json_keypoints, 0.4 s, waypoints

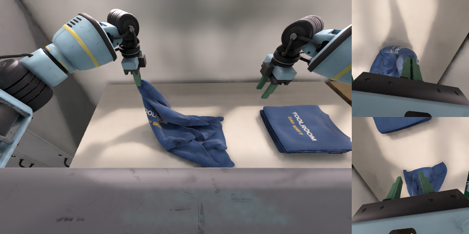R 502 -340 1074, 1 0 -100, -100 0 -1, 44. L 559 156 1072, -1 -1 -100, 100 0 -1, 4. Base. Head 0 52. Camera 92 1 1432, 62 0 -79, 0 -100 0
{"right": {"points": [501.6, -340.8, 1193.6, 534.3, -340.6, 1073.8, 470.4, -340.3, 1073.5]}, "left": {"points": [559.7, 157.3, 1191.8, 570.4, 156.5, 1071.7, 546.8, 156.4, 1071.9]}, "base": [0.0, 0.0, 0.000], "head": [0.000, 0.908]}

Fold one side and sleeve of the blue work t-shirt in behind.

{"right": {"points": [501.5, -342.1, 1193.7, 534.2, -341.8, 1073.9, 470.3, -341.5, 1073.5]}, "left": {"points": [559.5, 156.2, 1192.3, 568.5, 155.6, 1072.2, 548.5, 155.5, 1072.4]}, "base": [0.0, -0.7, 0.000], "head": [-0.001, 0.908]}
